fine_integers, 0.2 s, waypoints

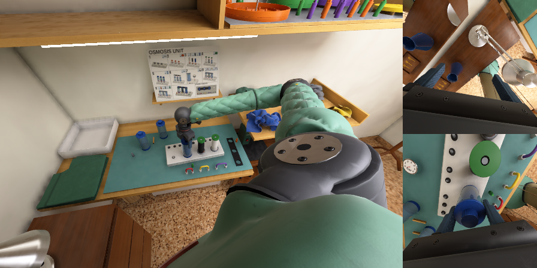R 598 -381 153, 0 0 -100, -100 0 0, 59. L 471 495 514, 0 0 -100, 0 -100 0, 110. Base. Head -43 46. Camera 119 -54 836, 50 -47 -73, -68 -73 0
59816,-38064,15311,22218,-22206,50,5929,47056,49500,51362,31384,55,-49,11000,0,0,0,-7464,8078

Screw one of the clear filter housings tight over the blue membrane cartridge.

59779,-38030,15295,17933,-25875,39,5534,47047,49486,51364,31382,51,-49,11000,-3,0,0,-7445,8072
